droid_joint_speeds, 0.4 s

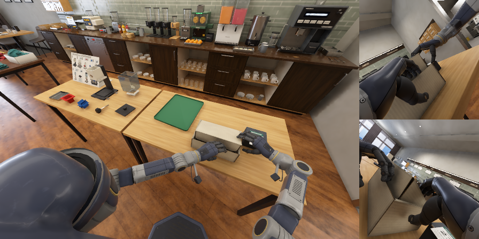R joints 12 30 12 57 79 -84 -93, 587 -144 111, 36 65 -67, 32 58 75, 70, tips 15 4 124, 21 91 125, 4 89 125, -12 90 122, -28 91 108. L joints 61 29 -110 89 27 6 1, 489 -42 83, 52 -53 -67, -47 48 -74, 56, tips 15 -11 124, 21 -82 125, 4 -82 125, -12 -83 122, -27 -83 110. Torso joints 616. Base. Camera 108 31 680, 65 27 -71, 39 -92 0

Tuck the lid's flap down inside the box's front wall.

[0.01, -0.04, 0.01, -0.10, 0.02, 0.00, -0.14, 0.30, 0.000, 0.000, 0.000, 0.000, 0.000, 0.000, 0.000, 0.000, 0.000, 0.000, 0.000, 0.000, 0.000, 0.000, 0.000, 0.37, -0.04, -0.31, 0.20, -0.04, -0.06, -0.06, 0.42, 0.000, 0.000, 0.000, 0.000, 0.000, 0.000, 0.000, 0.000, 0.000, 0.000, 0.000, 0.000, -0.001, -0.004, -0.001, 0.000, 0.000, 0.000, 0.000]
